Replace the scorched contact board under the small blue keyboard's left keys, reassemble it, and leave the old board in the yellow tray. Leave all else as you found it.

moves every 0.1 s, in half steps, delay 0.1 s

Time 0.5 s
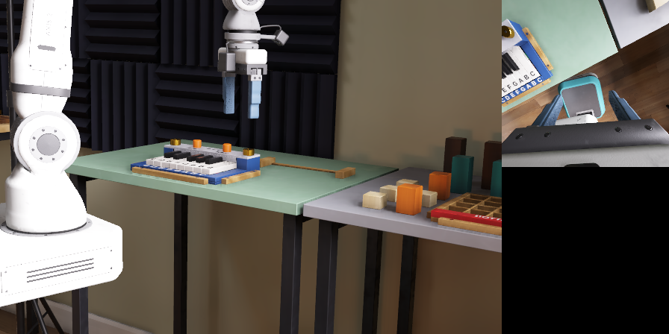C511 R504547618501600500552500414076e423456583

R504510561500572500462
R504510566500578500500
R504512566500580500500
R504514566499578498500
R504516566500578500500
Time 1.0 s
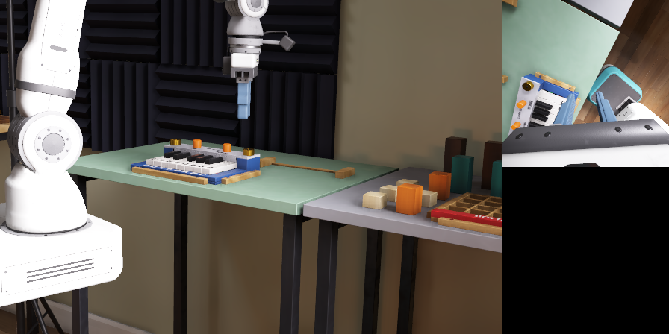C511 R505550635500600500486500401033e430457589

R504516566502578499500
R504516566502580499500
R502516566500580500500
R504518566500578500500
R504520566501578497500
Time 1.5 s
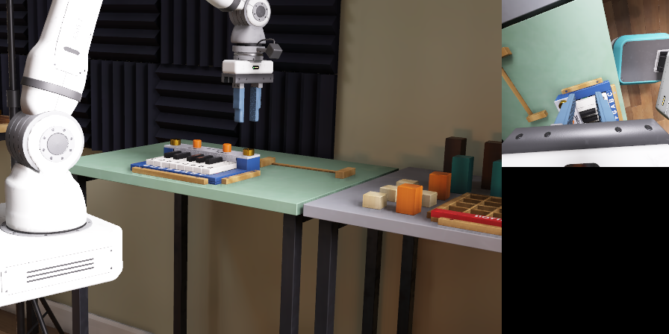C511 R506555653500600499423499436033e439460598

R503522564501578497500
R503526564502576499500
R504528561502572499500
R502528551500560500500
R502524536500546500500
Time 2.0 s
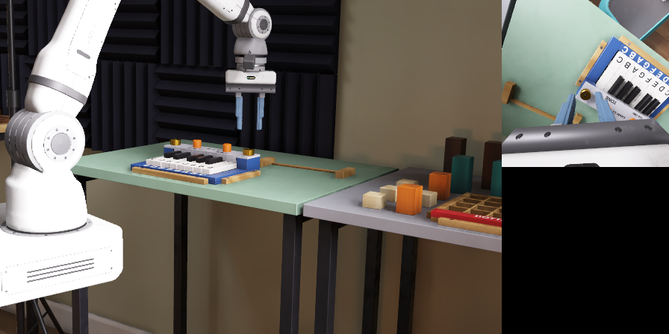C511 R507562670500600500400500499033e446465609

R502516521502528499500
R499506509
hold
R500500500500500500500
hold
hold
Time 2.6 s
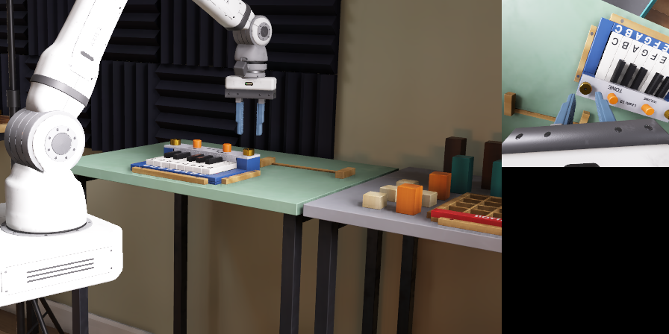C511 R507565674500600500401500516033e448467613

R500506500
R499518498
R497532499
R497540499
R500538500
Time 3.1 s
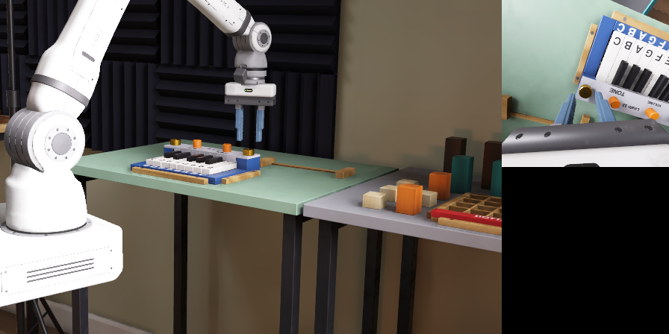C511 R507569674500600500401500516033e449467614

R500530500
R499520498
R500510500
hold
R500500500
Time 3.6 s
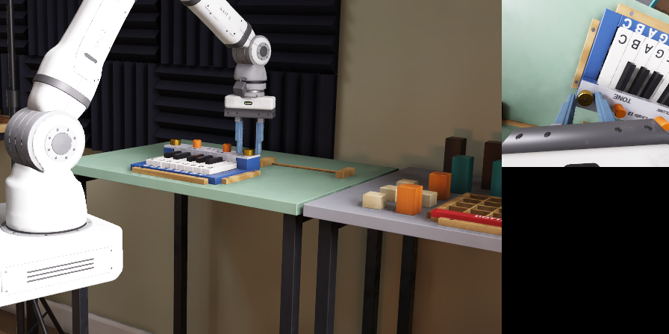C511 R507576674500600500401500516033e451469616

R500500500500500500480
hold
hold
hold
hold
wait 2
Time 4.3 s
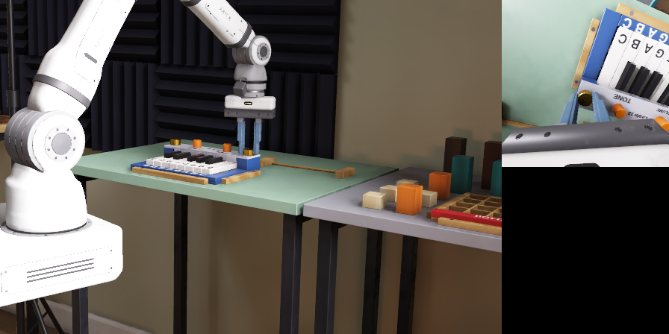C511 R507576674500600500401500516023e451469617

hold
R500500500500454500500
R500500500500406500500
R500500500501386502500
R500500500501388502500
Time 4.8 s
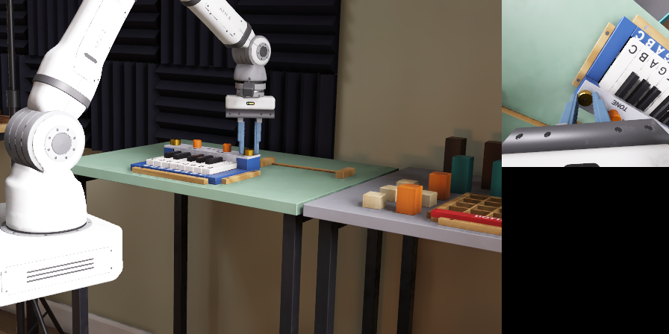C511 R507576674500600500401500483023e451469617

R502500499501388502500
R502500499501386502500
R502500499501386502500
R500500500500388500500
R500500500500388500500
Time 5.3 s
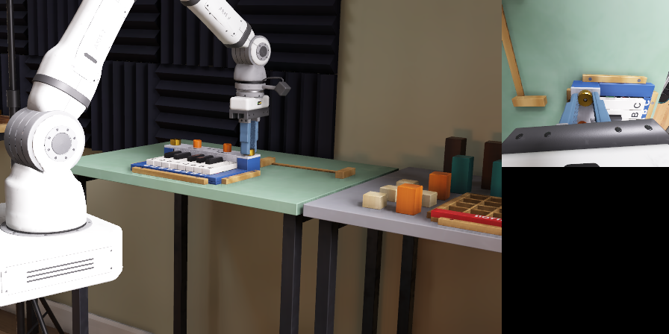C511 R507576674500600500466500406023e451469616

R501500502500388500500
R501500502500388500500
R501500502501386502500
R501500502499386503500
R501500502501388502500
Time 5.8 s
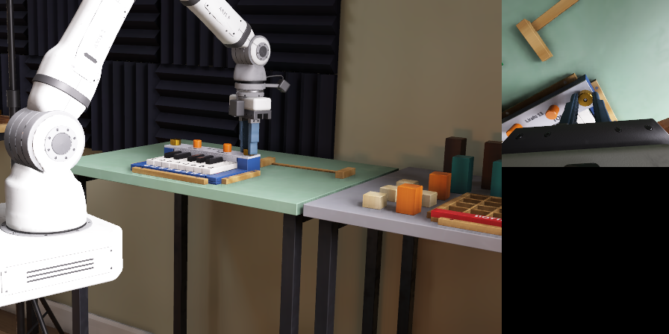C511 R507576674500600500564500423023e451469616

R501500502501388502500
R499500503501386502500
R499500503501386502500
R499500503501388502500
R499500503501388502500
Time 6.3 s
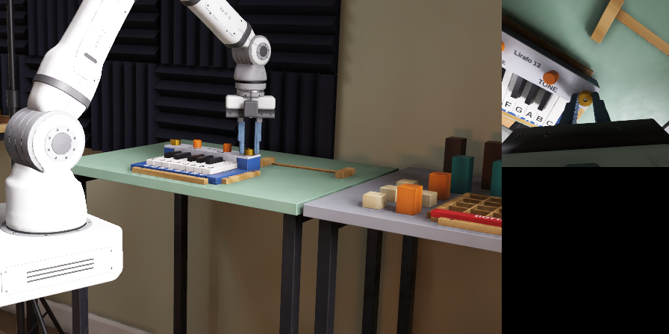C511 R507575674501600500599499517023e451469616

R499500503501386502500
R498500501499386503500
R496500502499388503500
R496500502499388503500
R496500502499386503500
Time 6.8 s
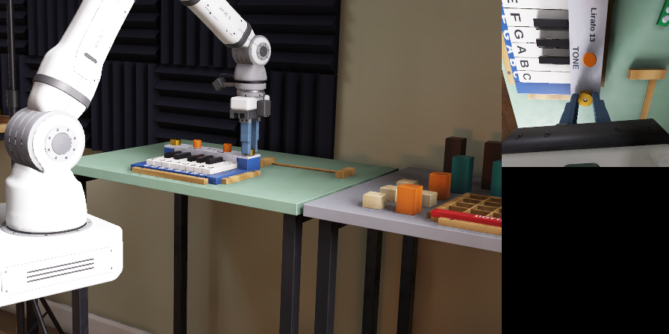C511 R507575674501600500535499594023e451469616

R498500501499386503500
R497500499499396503500
R497500499499434503500
hold
hold
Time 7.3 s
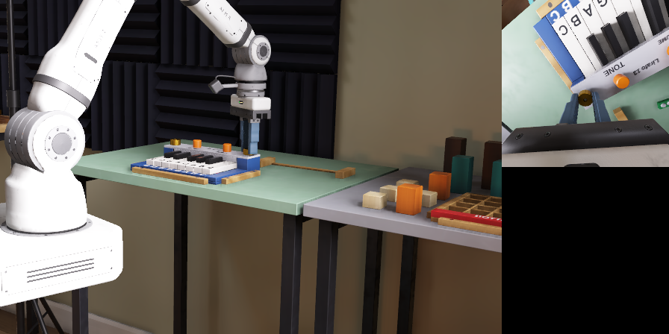C511 R507575674501600500448500585023e451469616

hold
R497500499498502501510
R497500499498510501508
R499500498500550500500
R499500498500594500500
R500498500500616500500
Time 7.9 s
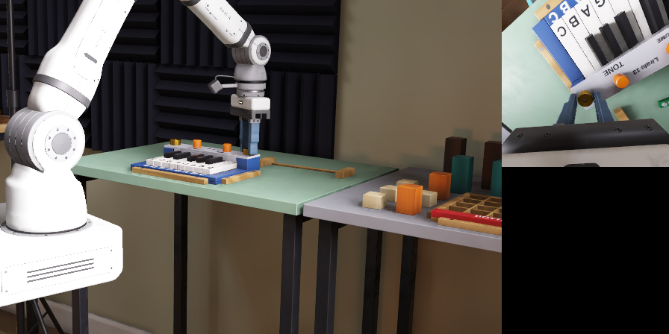C511 R507576674500600500460500591031e451469616

R500500500498620501500
R500500500500620500500
R500500500500620500500
R500498500499620498500
R500500500499622498500
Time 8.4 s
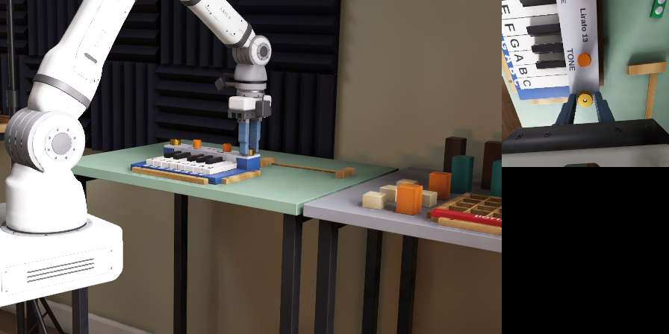C511 R507575674500600501563500578031e451469616

R500500500500622500500
R500498500500620500500
R500500500500620500500
R500500500500620500500
R499500498500622500500
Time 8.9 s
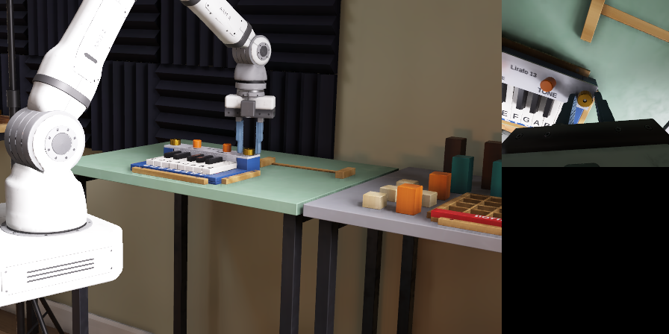C511 R507575674500600500597500477031e451469616

R500500500499622498500
R500498500499620498500
R500498500500620500500
R500500500500620500500
R500500500500620500500
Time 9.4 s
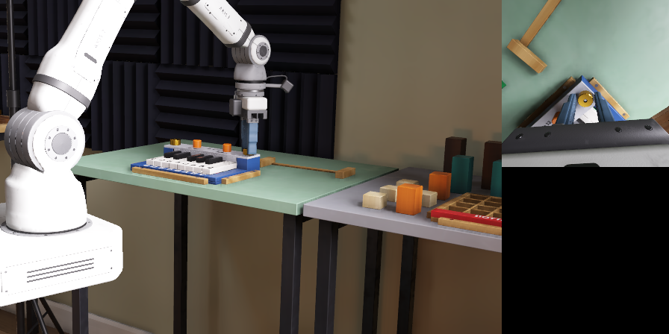C511 R507575674500600500522500402031e451469616

R500500500500620500500
R499500498500622500500
R500500500499622498500
R500500500499620498500
R500500500499620498500
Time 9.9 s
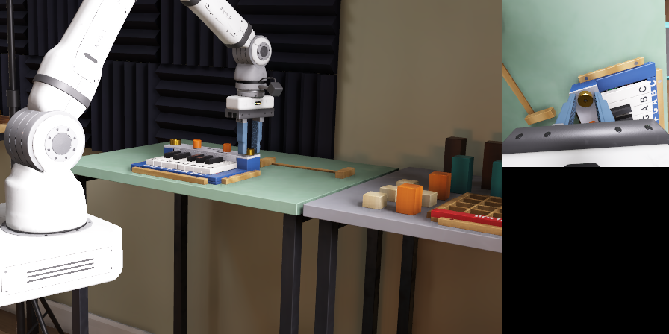C511 R507576674500600500421500438031e451469617

R500500500500622500500
R498498501500622500500
R500498500499604498483
R500498500499520498500
R500500500500432500500
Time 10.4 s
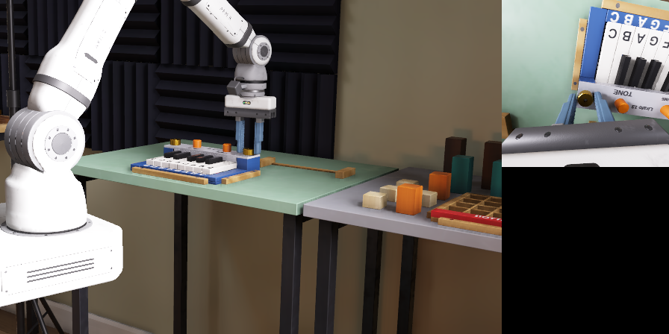C511 R507575674500600500408500540028e451469617

R500500500501388502500
R500500500501378502500
R500500500501378502500
R500500500501380502500
R500500500501380502500
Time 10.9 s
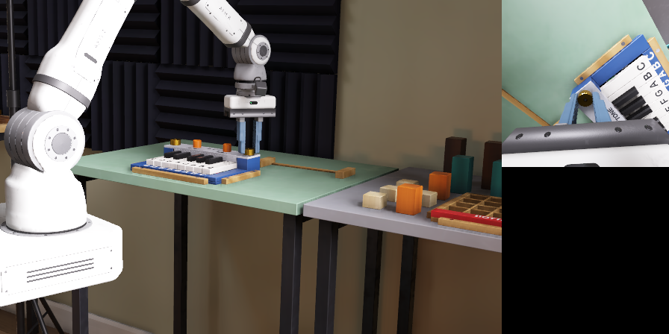C511 R507575674500600500407500464024e451469617

R500500500501378502500
R500500500499378503500
R500500500499380503500
R500500500500380500500
R500500500500380500500
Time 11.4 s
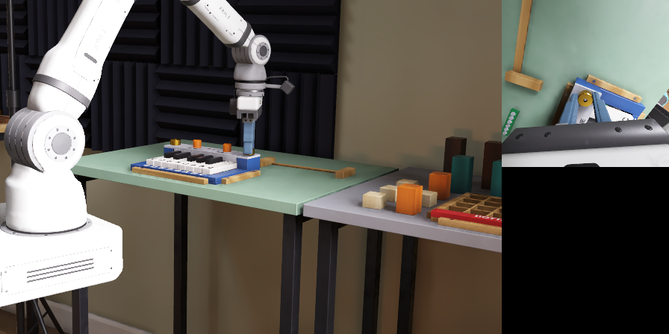C511 R507575674500600500503500400024e451469616

R500500500500378500500
R500500500501378502500
R500500500501380502500
R500500500500380500500
R500500500500378500500
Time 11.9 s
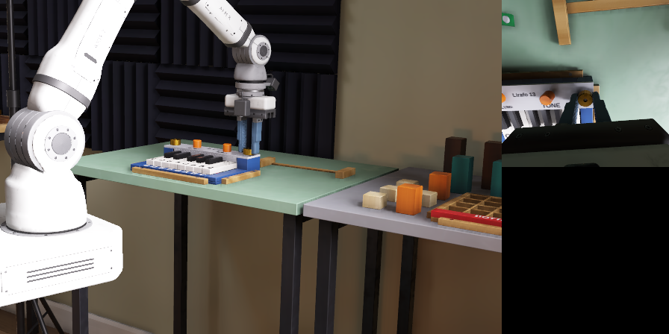C511 R507575674500600500591500459024e451469616

R500500500500378500500
R500500500501380502500
R500500500501380502500
R500500500500380500500
R500500500500378500500
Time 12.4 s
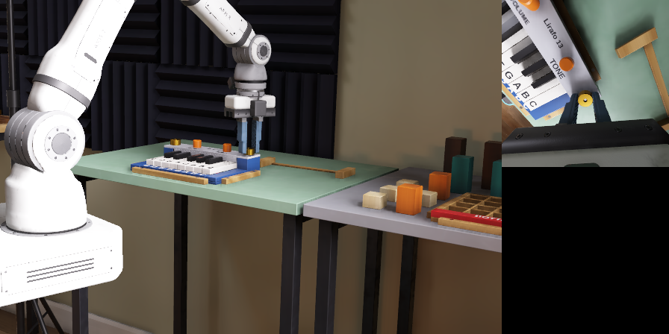C511 R507575674500600500576500564024e451469616

R500500500501378502500
R500500500501380502500
R500500500500380500500
R500500500500386500510
R500500500500428500508
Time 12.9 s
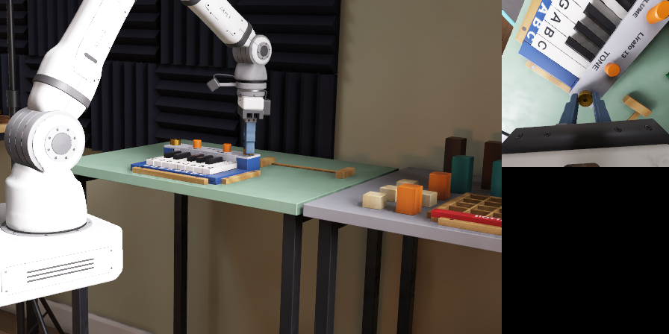C511 R507575674500600500475500597023e451469616

R500500500500474500500
hold
hold
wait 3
R500500500500550500500
R500500500499600498500
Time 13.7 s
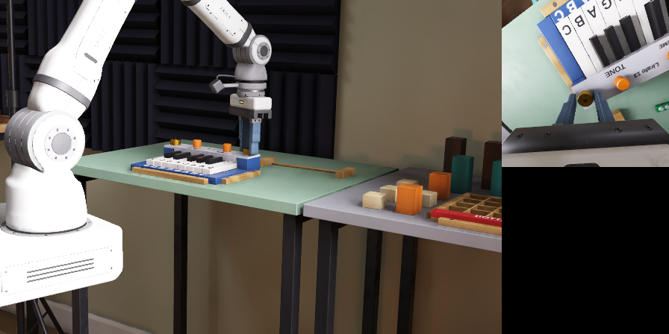C511 R507575674500600500446500584031e451469616

R500500500499618498500
R500498500500620500500
R499498498500622500500
R499500498499622498500
R500500500499620498500
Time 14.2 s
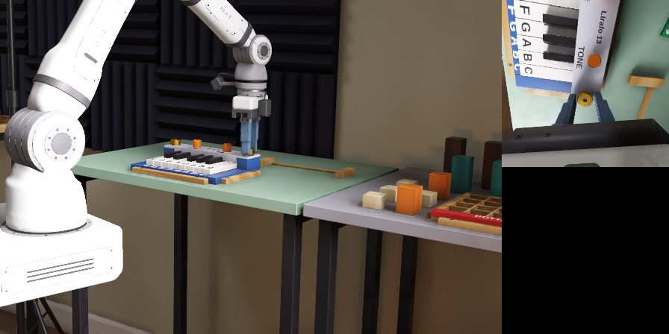C511 R507575674500600500534500594031e451469616

R500500500500620500500
R500500500500620500500
R500500500500620500500
R500500500500620500500
R500500500500622500500
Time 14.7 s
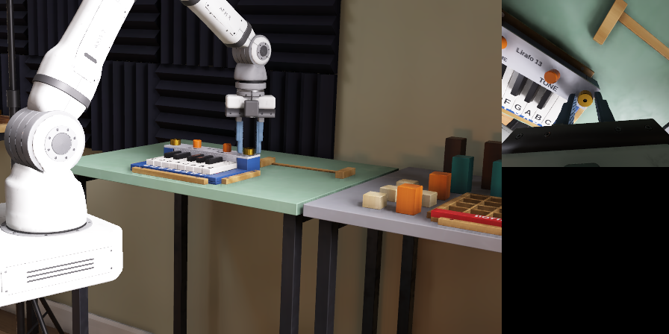C511 R507575674500600500600500500031e451469616

R500498500499622498500
R500498500499620498500
R500500500500620500500
R500500500500622500500
R500500500500622500500
